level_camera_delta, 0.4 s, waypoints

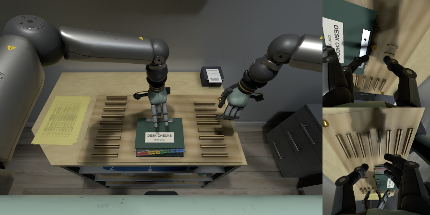R 263 543 362, -21 98 1, 0 1 -100, 37, tips 0 -28 145, 23 27 146, 0 26 147, -23 26 147. L -18 587 405, -1 100 2, -18 -2 98, 34, tips 0 27 145, 23 -98 133, 0 -25 147, -23 -100 131. Base. Head 0 55. Camera 721, 0 82 57, 100 0 0

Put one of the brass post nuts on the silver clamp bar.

R500500500500500500501t500500500i500501500m500500500r500500500 L509507512498423506501t500500500i500495495m500500500r500496496 B500500500
